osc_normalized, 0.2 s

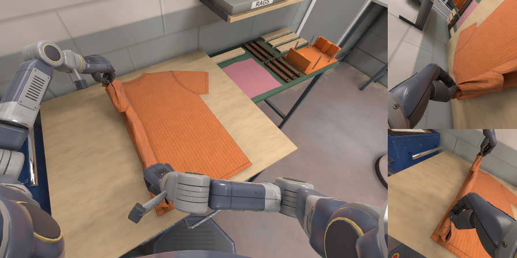R 236 126 219, -18 23 -96, 83 56 -2, 0, tips 15 52 119, 18 58 125, 3 56 125, -12 53 121, -28 54 109. L 643 343 284, 25 16 -96, -68 73 -5, 0, tips 16 -46 121, 17 -59 126, 4 -55 124, -13 -51 122, -28 -53 110. Base. Head 0 57. Camera 103 2 774, 54 0 -84, 0 -100 0

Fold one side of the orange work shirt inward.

[-0.037, 0.069, -0.004, -0.029, -0.009, 0.000, 1.00, 0.000, 0.000, 0.000, 0.000, 0.000, 0.000, 0.000, 0.000, 0.000, 0.000, 0.000, 0.000, 0.000, 0.000, 0.000, -0.070, 0.126, -0.010, -0.012, 0.010, -0.001, 1.00, 0.000, 0.000, 0.000, 0.000, 0.000, 0.000, 0.000, 0.000, 0.000, 0.000, 0.000, 0.000, 0.000, 0.000, 0.000, 0.000, 0.000, 0.000, 0.000, 0.000]
